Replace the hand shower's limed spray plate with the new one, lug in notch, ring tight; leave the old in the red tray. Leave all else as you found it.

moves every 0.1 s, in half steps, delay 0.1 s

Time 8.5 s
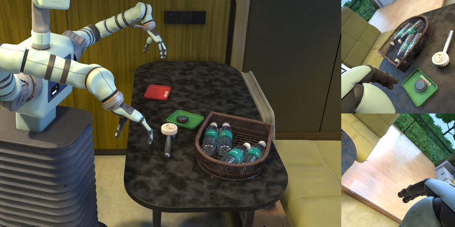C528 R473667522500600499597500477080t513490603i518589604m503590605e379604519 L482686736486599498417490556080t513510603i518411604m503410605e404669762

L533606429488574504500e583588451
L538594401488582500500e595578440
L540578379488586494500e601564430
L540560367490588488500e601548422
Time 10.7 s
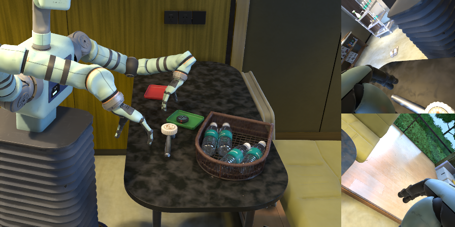C528 R473667522500600500597500477080t513490603i518589604m503590605e379604518 L502718676500600500555500584080t513510603i518411604m503410605e455695724

R496498496
R488498482502506498500
R477500462504514496500
R465508443508520492500
R455522433512524490500e451550455
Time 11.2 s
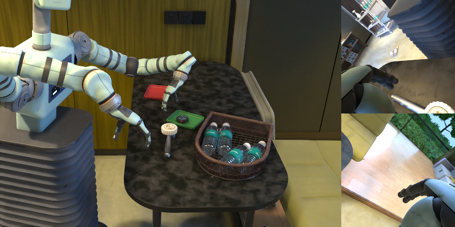C528 R471667517502600501596499472080t513490603i518589604m503590605e376606516 L502718676499600500555500584080t513510603i518411604m503410605e455695724

R451542433516526492500e449570447
R457566445522526492500e455590445
R470590473526524492500e469608447
R492610516530516495500e491630448
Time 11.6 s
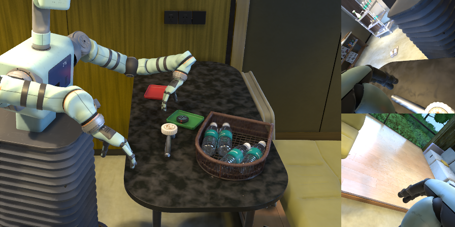C528 R462679503511598516588498452080t513490603i518589604m503590605e363627502 L501718676500600500555500584080t513510603i518411604m503410605e455695724

R517618564532506497500e519646454
R540614611532498497500e549652469 Le502500498
R561596657528488495500e582644485
R567572693524478492500e610626506
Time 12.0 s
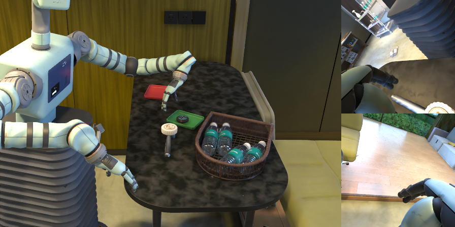C528 R468705521514591539586508450080t513490603i518589604m503590605e373659495 L501718676500600500555500584080t513510603i518411604m503410605e455695724

R560544717520470490500e622602522
R544520723516466488500e627578538
R522500710510466488500e623554548
R505490686506468488500e609534552
